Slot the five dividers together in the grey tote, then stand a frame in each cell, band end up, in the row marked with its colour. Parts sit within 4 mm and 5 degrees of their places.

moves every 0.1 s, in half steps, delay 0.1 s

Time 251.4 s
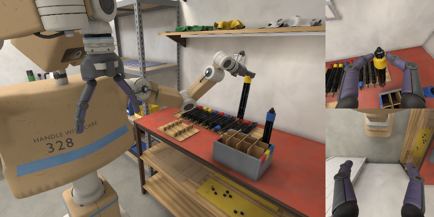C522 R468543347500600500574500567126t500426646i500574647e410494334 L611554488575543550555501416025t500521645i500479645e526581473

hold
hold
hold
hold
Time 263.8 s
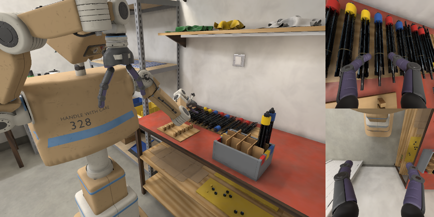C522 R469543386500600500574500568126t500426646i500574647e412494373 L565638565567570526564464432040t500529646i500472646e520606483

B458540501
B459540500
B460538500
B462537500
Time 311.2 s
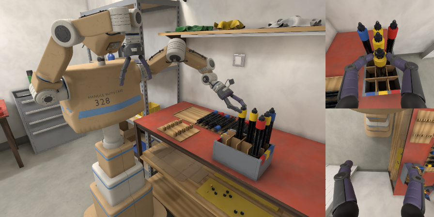C522 R470543442500600500574500568126t500426646i500574647e413494429 L593587453555551434423500436025t500521645i500480645e514518482

hold
L498500501t500481493i500529487
L498502501t500494498i500510497
L496500502t500501500i500499500
Lt500503500i500497500
L496498502t500504500i500496500
L497494499
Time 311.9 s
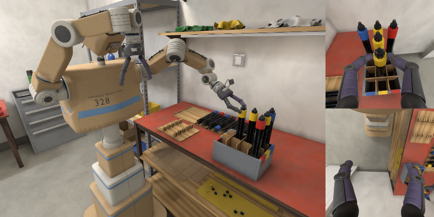C522 R470543442500600500574500568126t500426646i500574647e413494429 L593588453555551434423500436030t500524645i500477646e514518482

Li500498500
L496494500t500501500i500498500
Li500498501
Lt500501501i500498501
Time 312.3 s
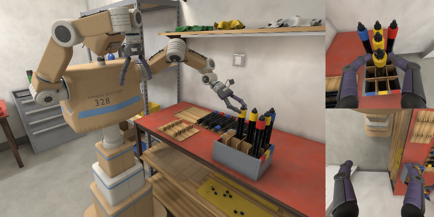C522 R470543442500600500574500568126t500426646i500574647e413494429 L593588453555551434423500436036t500527645i500475646e514518482

hold
L494494502i500499500
L488480512t500501500
L477466523
L472456536500498500500
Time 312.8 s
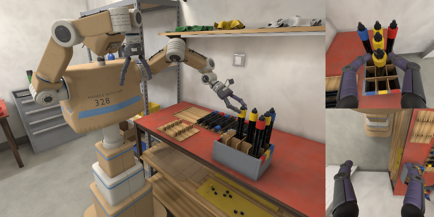C522 R470543442500600500574500568126t500426646i500574647e413494429 L593587453555551434423500436039t500528646i500472646e514517483

L469454546499494503500e484460520
L475466558498484505500e484462518
L482484571499474507500
L493508586497462512500
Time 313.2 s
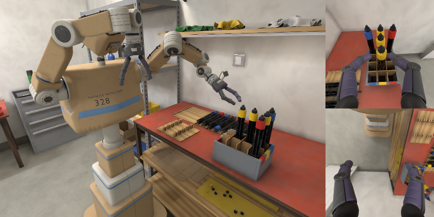C522 R470543442500600500574500568126t500426646i500574647e413494429 L588579463558551437427499432040t500529646i500472646e510510486

L503526599494450516500
L508538612492442517500
L509542618492438517500
L509542618489438515500e513526490
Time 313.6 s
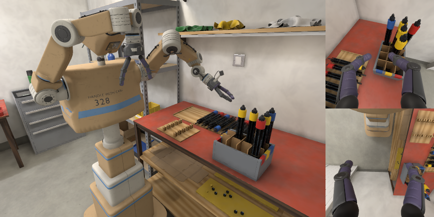C522 R470543442500600500574500568126t500426646i500574647e413494429 L589584483570556455453489413040t500529646i500472646e509509485

L509542620487436514500e518530492
L506542621485438511500
L501546621486440508500
L492550619488442503500
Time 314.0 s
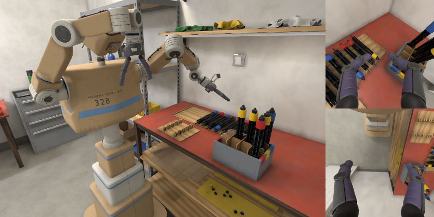C522 R470543442500600500574500568126t500426646i500574647e413494429 L591593507578560482495478403040t500529646i500472646e513514485

L484552615490446498500
L473554616494450496500e531576487
L471556612496456495500e534584492
L471558612498460494500e536594498
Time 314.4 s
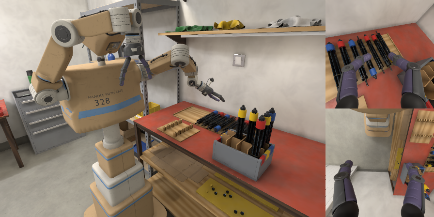C522 R470543442500600500574500568126t500426646i500574647e413494429 L589604532579560507531470410040t500529646i500472646e520526483

L477562614498464494500e539602510
L487562612498470496500e543594530
L494566615498476501500
L504564613496480502500
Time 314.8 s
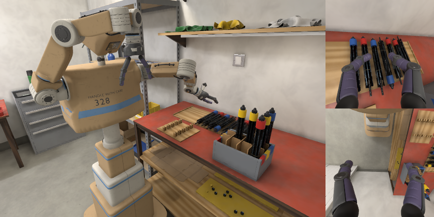C522 R470543442500600500574500568126t500426646i500574647e413494429 L586617555577558525551467421040t500529646i500472646e529544487

L513562612494484502500
L524558607492488506500
L529554600491492508500
L528544582492496506500
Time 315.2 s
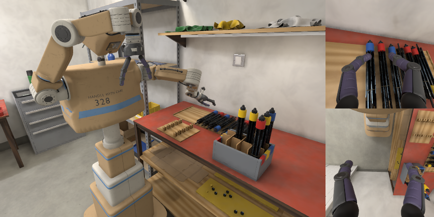C522 R470543442500600500574500568126t500426646i500574647e413494429 L589631578572561531561465429040t500529646i500472646e539558504

L521532561493498505500
L509514531
hold
L497496499
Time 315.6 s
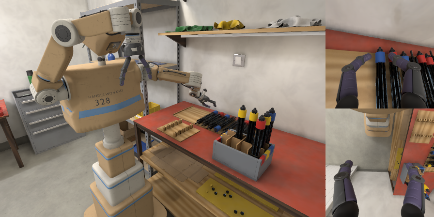C522 R470543442500600500574500568126t500426646i500574647e413494429 L594639591569566530563464431040t500529646i500472646e543564518

hold
L500500500
L508514499
L517528499e502506514
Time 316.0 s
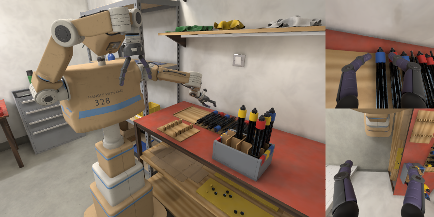C522 R470543442500600500574500568126t500426646i500574647e413494429 L594639591569566530563464431040t500529646i500472646e543564518

L522532500
L520530500
L518528501
L515526500
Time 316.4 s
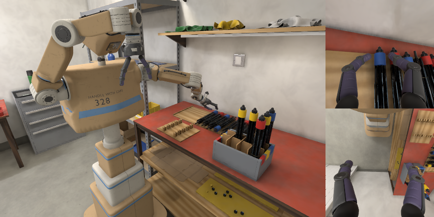C522 R470543442500600500574500568126t500426646i500574647e413494429 L598646591569566530564464431040t500529646i500472646e543567521

L513526501
L511522500
L505510502
L502500499
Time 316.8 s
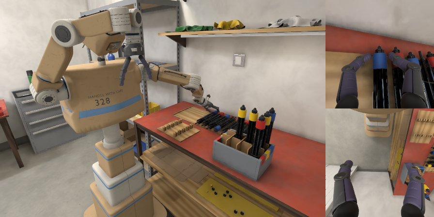C522 R470543442500600500574500568126t500426646i500574647e413494429 L602652591569566530564464431040t500529646i500472646e542570524

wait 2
Li500499501
Lt500495500i500504501
L497498499
L497500499t500495500i500505500
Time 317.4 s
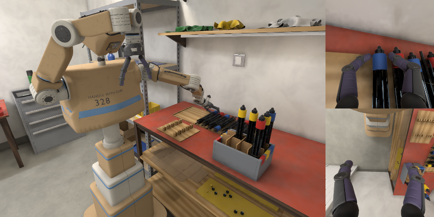C522 R470543442500600500574500568126t500426646i500574647e413494429 L602652591569566530564465431038t500528646i500473647e542571524

Lt500495500i500506500
Lt500495500i500506500
Lt500495499i500507498
Lt500485494i500522491
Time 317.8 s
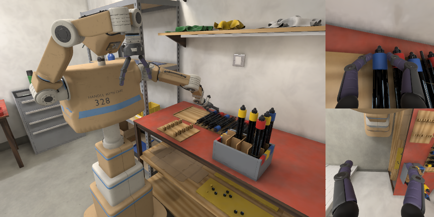C522 R470543442500600500574500568126t500426646i500574647e413494429 L602652591569566530564465431029t500523647i500477647e542571524

L498496501t500476489i500536482
L498494501t500475488i500536481
L498492501t500482492i500527488
L497490499503500503500t500489496i500518493
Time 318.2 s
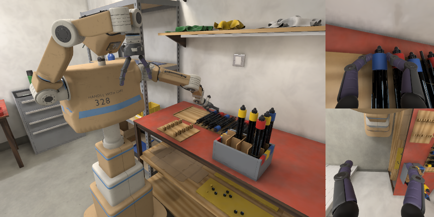C522 R470543442500600500574500568126t500426646i500574647e413494429 L602652591569566530563464431026t500521645i500478646e542571524

L497486499507500506500
L497480499510500509500
L497476499511500511500i500519493
L499474498514500513500
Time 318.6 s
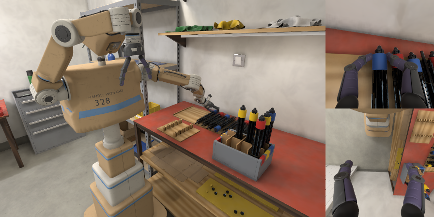C522 R470543442500600500574500568126t500426646i500574647e413494429 L602650591566567533565471430027t500521646i500478646e542570522

L499474498515500515500t500487495i500521492
L499472498517500515500t500484494i500525490
L497470499514498513500t500482493i500529488
L499464498514500513500t500479491i500532485
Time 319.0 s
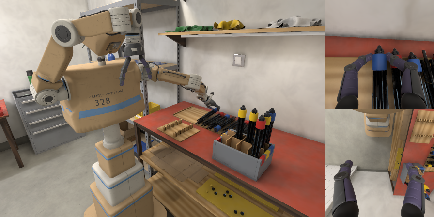C522 R470543442500600500574500568126t500426646i500574647e413494429 L602646591559570541567485427026t500521646i500478646e542568517

L499450498514500513500t500476489i500535482e500472480
L497436497513500510500t500474488i500538480e501464478
L497418497509500507500e501454482
L497398497e500440480
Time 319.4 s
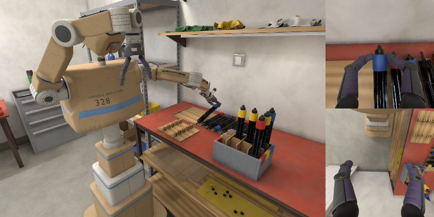C522 R470543442500600500574500568126t500426646i500574647e413494429 L602636590554570547568498427025t500521645i500479646e542562512

L495382498503500501500e499426487
L493374499
L494366496502500499500
L494368492
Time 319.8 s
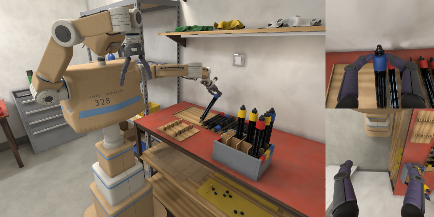C522 R470543442500600500574500568126t500426646i500574647e413494429 L602612590553569549568500426025t500521645i500479646e541548508

L497374484503504497500
L504384474506508493500
L515400459512516486500e474460463
L526422443514522481500
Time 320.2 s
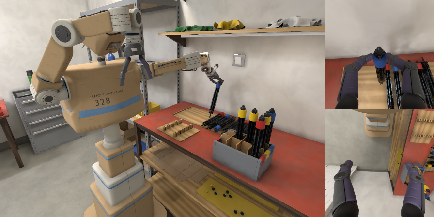C522 R470543442500600500574500568126t500426646i500574647e413494429 L603588586557566549565500424025t500521645i500479646e537534504

L538446425518530475500
L548462413520536470500
L555472403520542465500
L558476395517546463500e483552455
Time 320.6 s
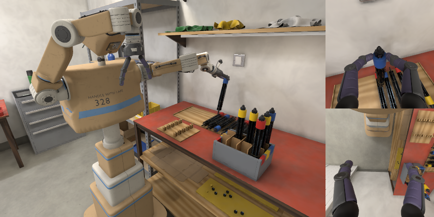C522 R470543442500600500574500568126t500426646i500574647e413494429 L612577570578548541546500411025t500521645i500479646e532534493

L556476392511552465500e488544472
L549472390508556466500e500530489
L544468388504562472500
L537466387500564480500
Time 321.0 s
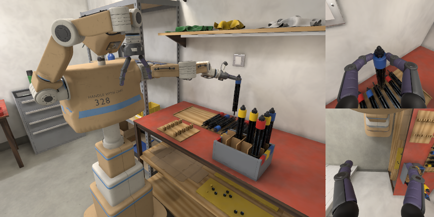C522 R470543442500600500574500568126t500426646i500574647e413494429 L624572546596524511511500401025t500521645i500479646e529543487

L532460391499566487500
L528458391498570490500
L521458391498570494500
L516460389499572498500
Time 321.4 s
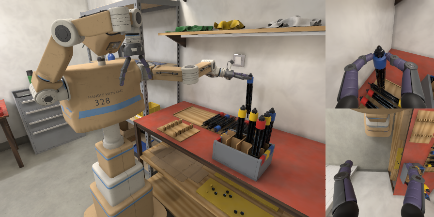C522 R470543442500600500574500568126t500426646i500574647e413494429 L631565522593516466466500406025t500521645i500479646e533550492

L505462389501570502500
L495464391501566502500
L483468388503562503500
L473468384503560503500
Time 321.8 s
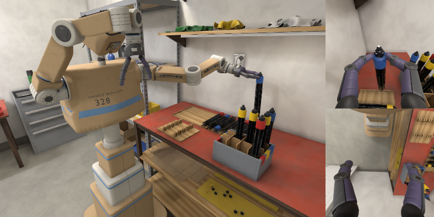C522 R470543442500600500574500568126t500426646i500574647e413494429 L631559497566518427426500433025t500521645i500479646e539554503

L463472386505554502500
L454474387505552502500
L450476393508546503500
L449478400508542503500
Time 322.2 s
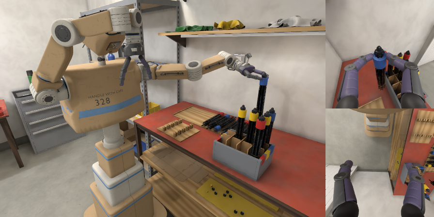C522 R470543442500600500574500568126t500426646i500574647e413494429 L623555473534522409406500465025t500521645i500479646e541548507

L456482417505532502500
L462486436504526500500
L471488458502518499500
L483490479502508499500
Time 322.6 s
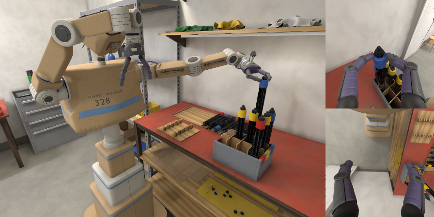C522 R470543442500600500574500568126t500426646i500574647e413494429 L615552456512527405401500487025t500521645i500479646e541542510

L488494492500504500500
hold
hold
hold
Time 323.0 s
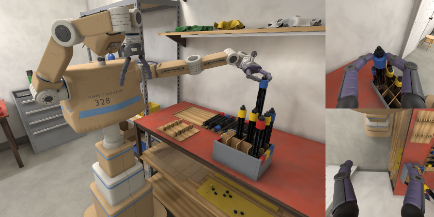C522 R470543442500600500574500568126t500426646i500574647e413494429 L614552455509527404400500490025t500521645i500479646e541541512

hold
hold
L489496500
L487496501
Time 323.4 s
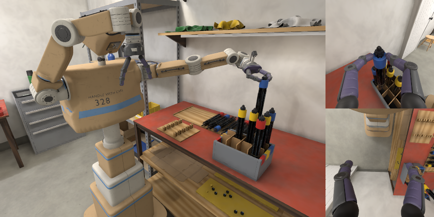C522 R470543442500600500574500568126t500426646i500574647e413494429 L614552455509527404400500490025t500521645i500479646e541541512

hold
hold
hold
hold
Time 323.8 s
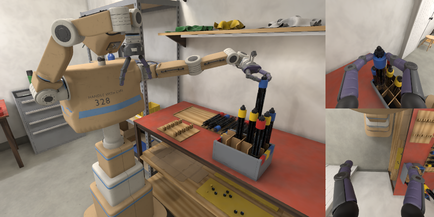C522 R470543442500600500574500568126t500426646i500574647e413494429 L613552455509527404400500490025t500521645i500479646e541541511

hold
hold
hold
hold
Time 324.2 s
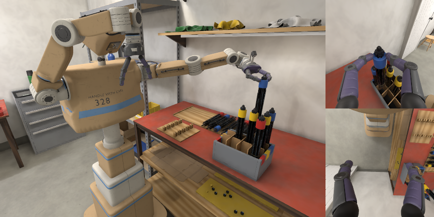C522 R470543442500600500574500568126t500426646i500574647e413494429 L613552455509527404400500490025t500521645i500479646e541541511

hold
L490506498502500499500
L490520491
L491544489502500499500
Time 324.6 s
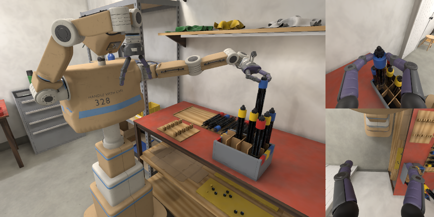C522 R470543442500600500574500568126t500426646i500574647e413494429 L613553454509528404400500490025t500521645i500479646e541541510

L492562491502500499500
L491580495
L493588499
L494588502
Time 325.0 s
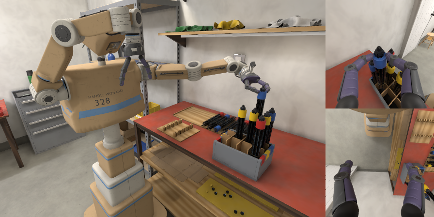C522 R470543442500600500574500568126t500426646i500574647e413494429 L613567452509529405400500490025t500521645i500479646e541548507

L492580501
L492564501
L492550501
L492532501
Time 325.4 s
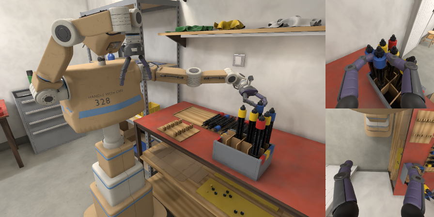C522 R470543442500600500574500568126t500426646i500574647e413494429 L613583452509529405400500490025t500521645i500479646e541557507

L494518500502498499500
L492510501
L492504501
hold
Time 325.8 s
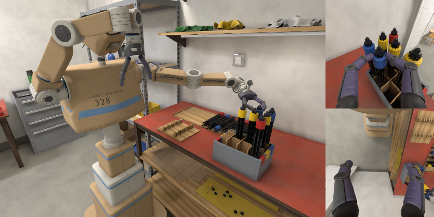C522 R470543442500600500574500568126t500426646i500574647e413494429 L613588452510529405401501490025t500521645i500479646e540560507

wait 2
L494500500t500480492i500530487
L494502500t500493498i500511497
L494500500t500501500i500499500
Lt500503500i500497500
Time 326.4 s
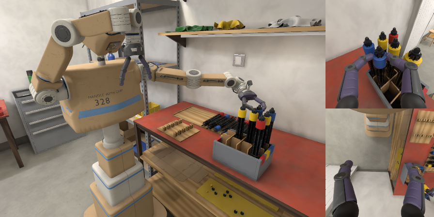C522 R470543442500600500574500568126t500426646i500574647e413494429 L613588452510529405401501490027t500522646i500478646e540560507

L494498500t500505500i500496500
L494494500i500497500
hold
Lt500502500i500498500
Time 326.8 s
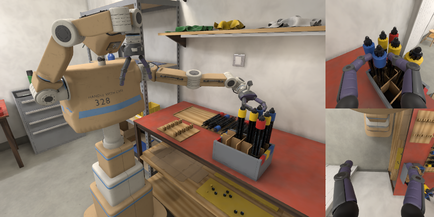C522 R470543442500600500574500568126t500426646i500574647e413494429 L613588452510529405401501490035t500526646i500474646e540561507

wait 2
Li500499500
hold
L494494502
hold
L494494500
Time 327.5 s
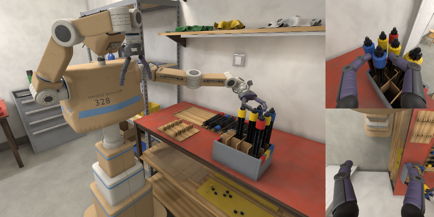C522 R470543442500600500574500568126t500426646i500574647e413494429 L613588452510529405401501490039t500528646i500472646e540560507

hold
hold
L492486517
L490474533
L491466550500498500500
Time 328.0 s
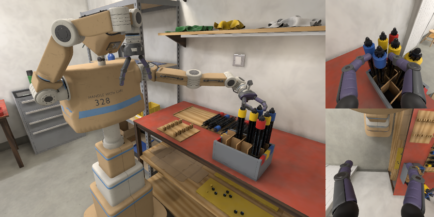C522 R470543442500600500574500568126t500426646i500574647e413494429 L613587453510529405401501490039t500528646i500472646e540560507

L492466558498494501500
L497476571497486503500
L506492580495476504500
L517518593494462507500
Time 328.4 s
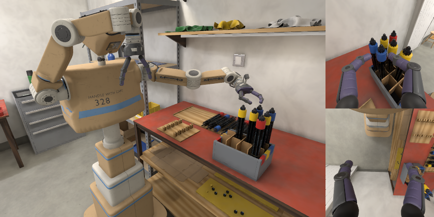C522 R470543442500600500574500568126t500426646i500574647e413494429 L613582465515528405401500485039t500528646i500472646e540561506

L523540601492450508500
L523554610493440509500
L516556610493438509500
L508558612496438510500
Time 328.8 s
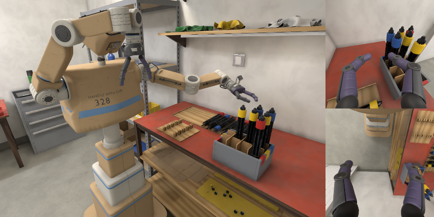C522 R470543442500600500574500568126t500426646i500574647e413494429 L619589485543525413411493454039t500528646i500472646e537569503

L503562614499438513500
L495562611500440515500
L489560613498440516500e502480490
L486558610499440518500e508460494
